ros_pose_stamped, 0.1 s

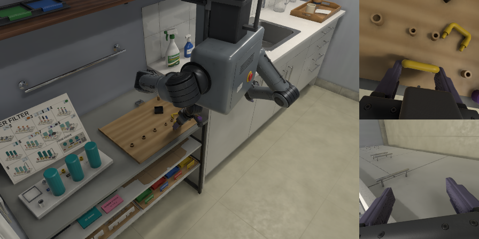R 18 -593 66, -4 -71 -70, -2 70 -71, 94. L 275 -86 50, 51 -8 -86, -16 -99 -1, 62. Base. Camera -387 925 1118, 41 -64 -65, -84 -54 0
right_pose: {position: {x: 0.0185, y: -0.5930, z: 0.0663}, orientation: {x: 0.000, y: -0.922, z: 0.387, w: 0.023}}
right_gripper: {position: 0.0940}
left_pose: {position: {x: 0.2748, y: -0.0864, z: 0.0504}, orientation: {x: 0.961, y: -0.080, z: 0.265, w: 0.019}}
left_gripper: {position: 0.0623}
base: {forward: 0.0000, left: 0.0000, turn_left: 0.000}

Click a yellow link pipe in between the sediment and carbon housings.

right_pose: {position: {x: 0.0185, y: -0.5930, z: 0.0661}, orientation: {x: -0.001, y: -0.922, z: 0.387, w: 0.023}}
left_pose: {position: {x: 0.2747, y: -0.0865, z: 0.0438}, orientation: {x: 0.960, y: -0.081, z: 0.268, w: 0.017}}
left_gripper: {position: 0.0523}
base: {forward: 0.0001, left: 0.0000, turn_left: 0.000}
